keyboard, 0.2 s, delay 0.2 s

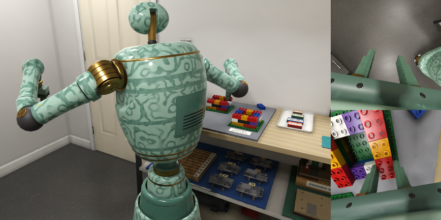R 407 492 1566, 0 100 0, 51 0 86, 30. L -619 405 1134, -18 97 19, 98 17 7, 45. Base. Camera 571, 0 35 94, 100 1 0

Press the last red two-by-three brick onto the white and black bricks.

R> r3 x30
